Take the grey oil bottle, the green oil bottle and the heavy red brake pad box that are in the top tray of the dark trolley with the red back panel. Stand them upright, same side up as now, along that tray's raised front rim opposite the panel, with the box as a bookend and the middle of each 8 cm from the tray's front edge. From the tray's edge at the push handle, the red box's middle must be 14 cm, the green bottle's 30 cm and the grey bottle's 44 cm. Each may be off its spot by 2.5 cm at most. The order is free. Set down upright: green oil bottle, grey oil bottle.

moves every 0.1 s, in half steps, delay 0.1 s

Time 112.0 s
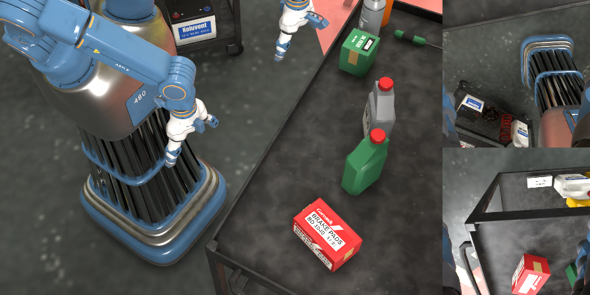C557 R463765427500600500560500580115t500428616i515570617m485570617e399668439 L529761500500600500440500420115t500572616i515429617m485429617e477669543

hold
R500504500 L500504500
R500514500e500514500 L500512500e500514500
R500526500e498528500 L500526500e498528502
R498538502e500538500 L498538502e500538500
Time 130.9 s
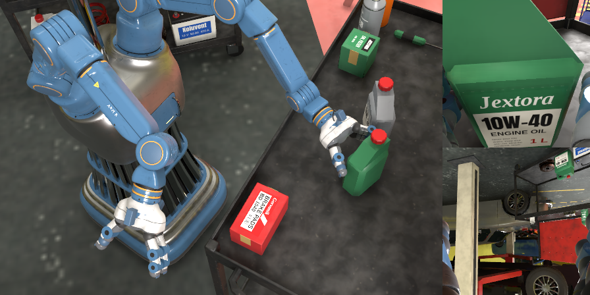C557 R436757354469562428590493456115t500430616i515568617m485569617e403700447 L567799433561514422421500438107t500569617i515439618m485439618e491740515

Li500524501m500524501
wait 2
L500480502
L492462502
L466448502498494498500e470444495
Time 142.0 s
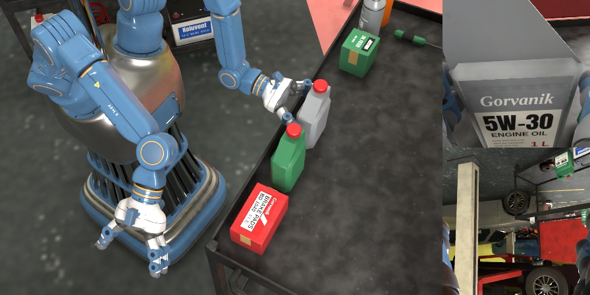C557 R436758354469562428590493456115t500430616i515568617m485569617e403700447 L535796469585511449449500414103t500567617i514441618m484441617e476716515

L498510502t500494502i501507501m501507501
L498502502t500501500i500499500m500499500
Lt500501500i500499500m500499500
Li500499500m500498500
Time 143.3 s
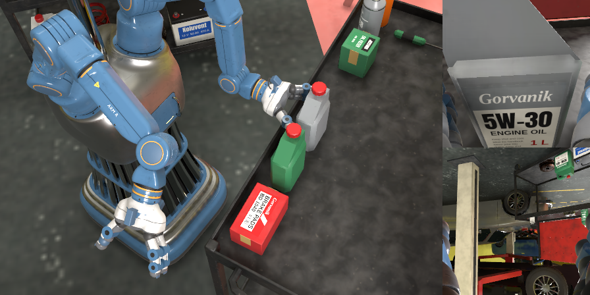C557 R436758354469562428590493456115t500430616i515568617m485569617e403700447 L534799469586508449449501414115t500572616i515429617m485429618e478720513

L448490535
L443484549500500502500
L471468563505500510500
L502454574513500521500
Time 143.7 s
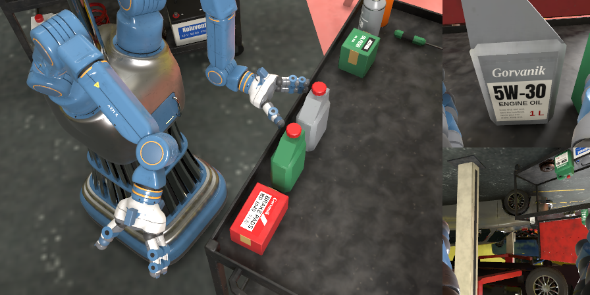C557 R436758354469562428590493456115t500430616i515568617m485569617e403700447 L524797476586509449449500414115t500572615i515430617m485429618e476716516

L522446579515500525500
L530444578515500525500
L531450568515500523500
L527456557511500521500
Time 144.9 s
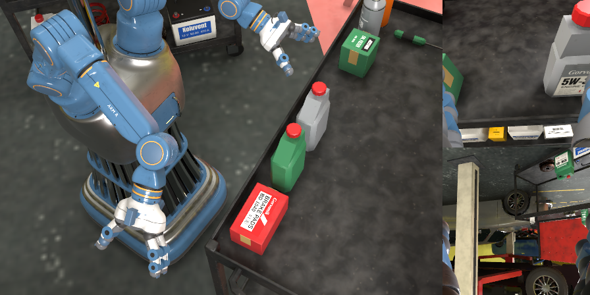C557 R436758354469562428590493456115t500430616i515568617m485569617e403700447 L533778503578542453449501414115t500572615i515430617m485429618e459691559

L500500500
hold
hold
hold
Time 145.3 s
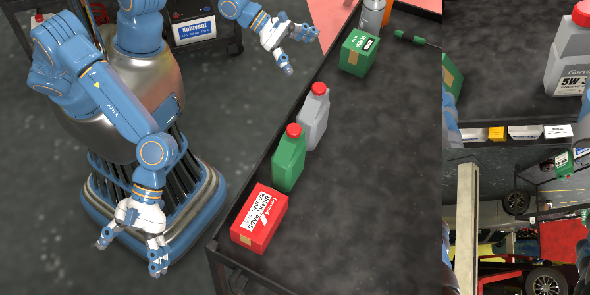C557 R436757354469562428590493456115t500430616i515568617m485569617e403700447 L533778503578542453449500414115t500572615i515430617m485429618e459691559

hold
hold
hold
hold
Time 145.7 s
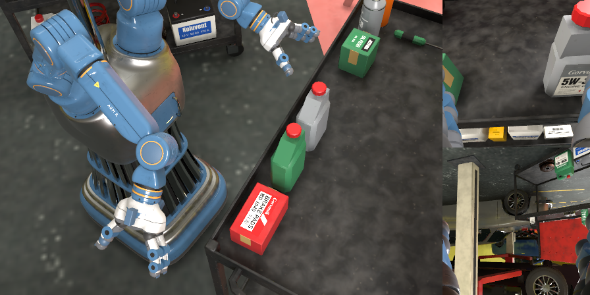C557 R436757354469562428590493456115t500430616i515568617m485569617e403700447 L533778503578542453449500414115t500572615i515430617m485429618e459691559

done
